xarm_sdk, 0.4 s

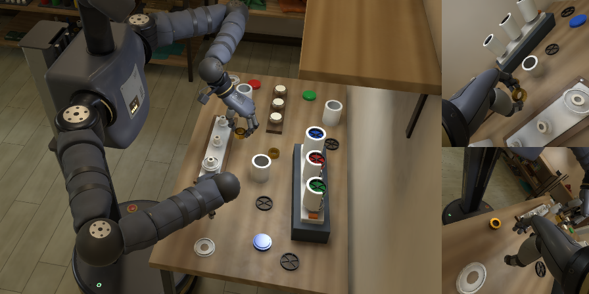R 377 -194 72, -1 2 -100, -50 87 2, 63, tips 14 8 125, 24 86 125, 6 86 125, -10 41 66, -21 40 59. L 421 82 109, 0 1 -100, -99 17 0, 29, tips 14 -26 124, 24 -70 125, 6 -68 125, -10 -43 56, -22 -42 51. Base. Camera 572 -934 1075, -14 69 -71, 98 21 0
right.set_servo_cartesian([377.2, -194.3, 71.9, 178.9, 0.0, -149.9])
right.set_gripper_position(556)
right.move_thumb(14.5, 7.9, 124.6)
right.move_index(24.1, 85.6, 125.3)
right.move_middle(6.2, 85.8, 125.1)
right.move_ring(-10.0, 40.5, 65.9)
right.move_little(-21.1, 39.6, 59.0)
left.set_servo_cartesian([421.3, 82.0, 109.3, 179.9, 0.6, -99.6])
left.set_gripper_position(253)
left.move_thumb(14.4, -25.6, 123.8)
left.move_index(23.7, -70.0, 125.2)
left.move_middle(6.2, -68.3, 124.6)
left.move_ring(-9.9, -43.0, 55.9)
left.move_little(-21.9, -42.1, 50.7)
base.move(0.0, 0.0, 0.0)

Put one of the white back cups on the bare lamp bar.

right.set_servo_cartesian([389.4, -273.1, 62.1, 179.1, 0.0, -141.6])
right.set_gripper_position(558)
right.move_thumb(14.6, 7.5, 124.6)
right.move_index(24.1, 85.8, 125.3)
right.move_middle(6.1, 85.5, 125.1)
right.move_ring(-10.1, 40.7, 65.7)
right.move_little(-20.8, 39.6, 59.1)
left.set_servo_cartesian([363.0, 5.4, 122.2, 179.9, 0.3, -108.0])
left.set_gripper_position(121)
left.move_thumb(16.1, -36.6, 121.1)
left.move_index(22.5, -62.4, 123.1)
left.move_middle(6.4, -64.1, 122.6)
left.move_ring(-10.0, -43.2, 55.8)
left.move_little(-21.4, -41.7, 51.0)
base.move(-0.1, 0.0, 0.0)
